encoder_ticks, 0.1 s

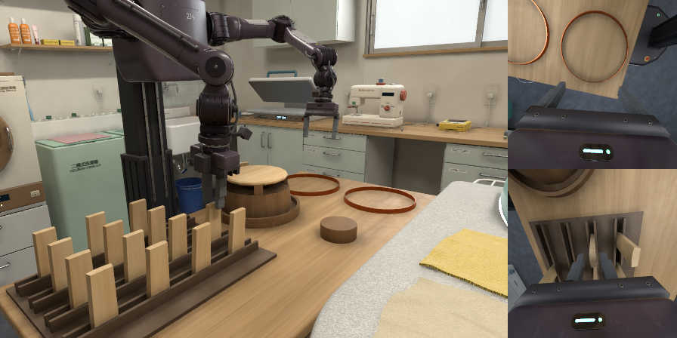R joints 92 41 -126 78 -61 13 -136, 503 -297 128, -11 1 -99, 99 -10 -11, 30. L joints 101 68 -126 96 -57 12 -150, 450 357 171, 1 -21 -98, -100 -4 0, 100. Torso joints 865. Base. Camera 1020 -853 401, -57 78 -26, 81 58 -3
3099,2509,618,2939,1351,2193,505,30,3194,2826,616,3143,1394,2179,340,100,865,0,0,2048

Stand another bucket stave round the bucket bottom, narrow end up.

3099,2509,618,2939,1351,2193,506,0,3194,2826,616,3143,1395,2179,340,100,865,0,0,2048
